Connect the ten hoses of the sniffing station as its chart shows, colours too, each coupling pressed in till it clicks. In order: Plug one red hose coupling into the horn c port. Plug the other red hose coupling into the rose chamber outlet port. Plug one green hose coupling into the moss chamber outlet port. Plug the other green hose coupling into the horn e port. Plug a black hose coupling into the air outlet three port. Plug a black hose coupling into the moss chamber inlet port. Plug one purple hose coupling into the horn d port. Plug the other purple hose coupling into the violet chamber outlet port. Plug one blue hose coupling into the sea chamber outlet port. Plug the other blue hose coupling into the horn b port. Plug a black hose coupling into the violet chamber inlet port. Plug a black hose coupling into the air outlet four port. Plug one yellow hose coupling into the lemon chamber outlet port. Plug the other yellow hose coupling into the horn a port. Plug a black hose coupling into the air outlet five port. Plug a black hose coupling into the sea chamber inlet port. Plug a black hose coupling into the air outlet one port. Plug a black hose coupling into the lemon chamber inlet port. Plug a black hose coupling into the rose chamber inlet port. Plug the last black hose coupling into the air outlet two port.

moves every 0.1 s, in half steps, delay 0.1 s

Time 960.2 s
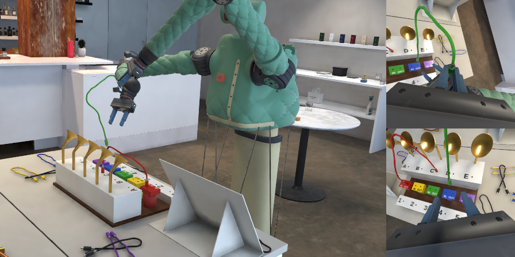C514 R417621736475576440407500538050e407572892 L418573742432572509475465590012e531465661

R496524485507500493500
R495534479507500491500
R494546471510500487500
R490552468512500486500
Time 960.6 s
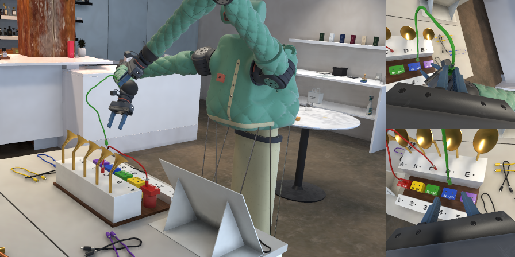C514 R415626733479580443407503538050e406575888 L418573742432572509475465590012e531465661

R489548464512500488500
R489536466509500491500
R489526464507500495500
R489516464505500497500
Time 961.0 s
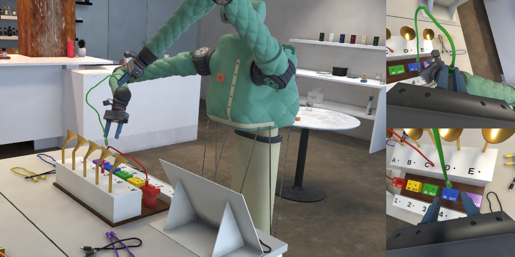C514 R413636726486585450408508538050e403580878 L418573742432572509475465590012e531465661

R490508468
R492504473
R495500481
R498498488
